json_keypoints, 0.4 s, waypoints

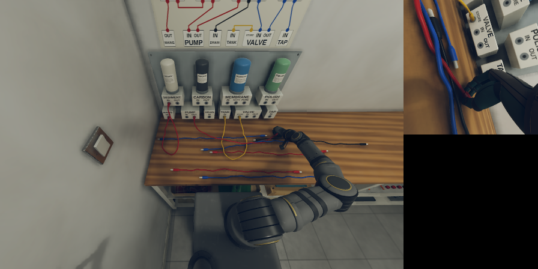R 562 -337 834, 32 -27 -91, 90 40 20, 9, tips 11 29 104, 20 50 105, 5 51 105. Base. Head 0 52. Camera 14 158 1537, 62 0 -79, 0 -100 0
{"arm": {"points": [523.7, -304.6, 942.4, 549.5, -343.2, 830.8, 575.5, -331.7, 836.6], "thumb": [10.5, 28.9, 104.0], "index": [20.0, 49.6, 105.3], "middle": [5.2, 51.3, 105.1]}, "base": [0.0, 0.0, 0.000], "head": [-0.001, 0.909]}

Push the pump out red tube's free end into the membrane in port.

{"arm": {"points": [524.0, -301.3, 951.4, 554.3, -337.8, 840.7, 572.1, -329.7, 844.7], "thumb": [14.7, 50.0, 95.7], "index": [18.3, 40.4, 102.2], "middle": [5.0, 40.4, 100.1]}, "base": [0.1, 0.0, 0.000]}
